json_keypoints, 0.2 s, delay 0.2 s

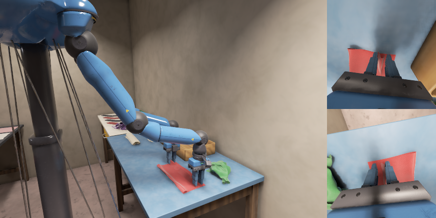R 543 -263 21, -8 0 -100, -99 -7 8, 24. L 520 7 21, -8 0 -100, 99 7 -8, 24. Base. Camera 92 -985 541, 36 92 -17, 93 -37 -4
{"right": {"points": [552.9, -262.5, 141.1, 565.3, -261.3, 19.7, 521.3, -264.5, 23.2]}, "left": {"points": [529.2, 7.0, 140.9, 541.8, 8.6, 19.5, 497.8, 5.5, 23.0]}, "base": [0.0, 0.0, 0.000]}

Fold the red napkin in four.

{"right": {"points": [566.3, -261.2, 152.1, 584.2, -260.0, 31.4, 540.1, -262.9, 32.9]}, "left": {"points": [543.0, 9.3, 152.4, 560.9, 10.7, 31.7, 516.7, 7.6, 33.3]}, "base": [0.0, -0.1, 0.000]}
